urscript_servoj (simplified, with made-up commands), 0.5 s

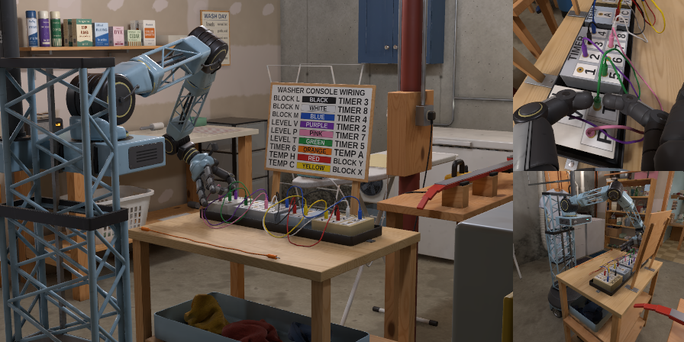R joints 1 72 37 87 -84 91 -107, 749 66 100, 7 -80 -59, -100 -4 -6, 12, tips 0 -19 157, 30 123 158, 0 16 158, -30 122 159. Torso joints 678. Base. Camera -1437 -1426 607, 83 53 -16, 53 -85 -1
servoj([0.0242, 1.2567, 0.6517, 1.5164, -1.4722, 1.5904, -1.8720])
rq_move(235)
set_thumb([0.000, -0.019, 0.157])
set_index([0.030, 0.123, 0.158])
set_middle([0.000, 0.016, 0.158])
set_ring([-0.030, 0.122, 0.159])
set_torso([0.678])
set_base([0.000, 0.000, 0.0000])

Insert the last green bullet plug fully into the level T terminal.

servoj([0.0331, 1.2569, 0.6553, 1.5194, -1.4777, 1.5918, -1.8742])
rq_move(248)
set_thumb([0.000, -0.014, 0.157])
set_index([0.030, 0.124, 0.157])
set_middle([0.000, 0.014, 0.160])
set_ring([-0.030, 0.125, 0.157])
